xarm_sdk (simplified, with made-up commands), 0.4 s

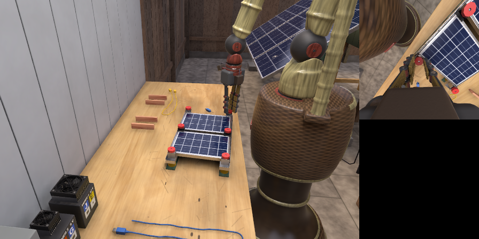R 298 80 86, 0 -1 -100, 60 80 -1, 24. Base. Camera 136 1117 584, 32 -82 -47, -93 -36 -1
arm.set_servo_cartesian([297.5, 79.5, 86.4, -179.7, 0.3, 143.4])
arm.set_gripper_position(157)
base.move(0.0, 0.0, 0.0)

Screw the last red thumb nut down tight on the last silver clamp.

arm.set_servo_cartesian([298.5, 80.1, 87.0, -180.3, 0.0, 87.7])
arm.set_gripper_position(90)
base.move(-0.1, 0.0, 0.0)
